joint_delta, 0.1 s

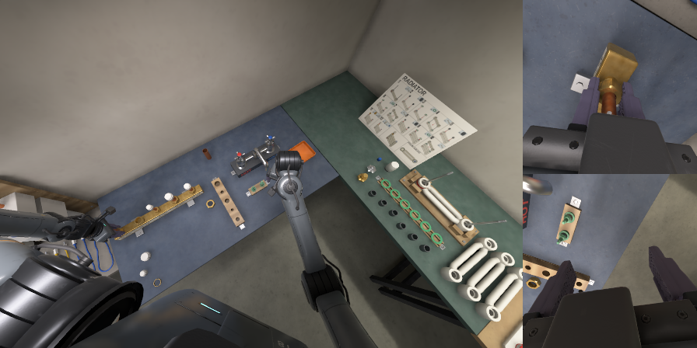R joints 19 -9 -37 84 17 -106 22, 462 33 231, 0 0 -100, 0 -100 0, 94. L joints -21 88 -73 82 4 6 -111, 18 653 76, 1 0 -100, 35 94 1, 27. Torso joints 638. Base. Head 22 69. Camera 212 21 945, 34 14 -93, 37 -93 0

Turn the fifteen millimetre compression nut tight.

R500501500501500500500500 L502501497505500492316473 B500500500 E501500
